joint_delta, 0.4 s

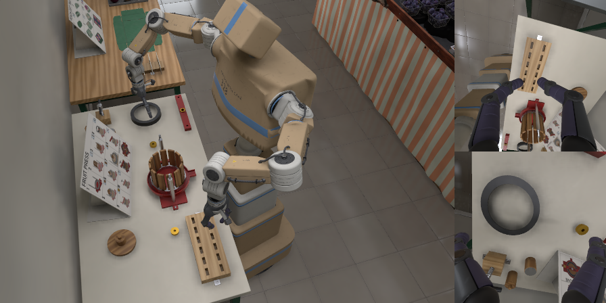R joints 83 66 -122 83 -51 2 18, 313 -524 126, -1 0 -100, 0 100 0, 126, tips 0 -101 127, 0 102 129. L joints 114 48 -119 106 -74 12 -34, 377 351 312, 0 0 -100, 100 1 0, 24, tips 0 20 146, 0 -20 147. Torso joints 657. Base. Camera 713 952 1537, -34 -54 -77, -86 52 1

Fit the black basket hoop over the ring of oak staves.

R376470485334626582428500t500500500i500500500 L500499500499500500500501t500500500i500499500 B500500500
